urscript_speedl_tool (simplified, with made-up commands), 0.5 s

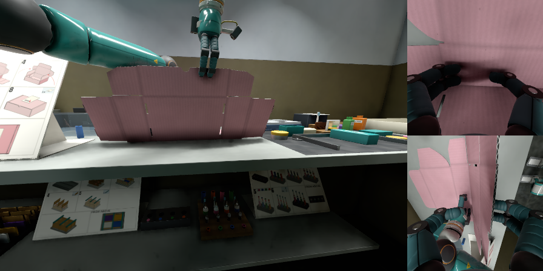R 1 -83 411, -11 98 16, 12 17 -98, 46, tips 0 -32 129, 12 31 131, -12 31 131. L -123 110 479, -1 100 1, 99 1 12, 46, tips 0 32 129, 12 -31 131, -12 -31 130. Base. Head 0 12. Camera 112, 0 20 98, 100 0 0

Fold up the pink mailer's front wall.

right: speedl(in_tool([0.008, 0.175, 0.095, 0.17, 0.01, -0.01]), a=5)
right: rq_move(164)
right: set_thumb([0.000, 0.000, 0.000])
right: set_index([0.000, 0.000, 0.000])
right: set_middle([0.000, -0.002, 0.000])
left: speedl(in_tool([-0.007, 0.000, -0.013, 0.00, 0.00, 0.00]), a=5)
left: rq_move(160)
left: set_thumb([0.000, 0.000, 0.000])
left: set_index([0.000, 0.000, 0.000])
left: set_middle([0.000, 0.000, 0.000])
set_base([0.000, 0.000, 0.000])
set_head([0.00, 0.00])
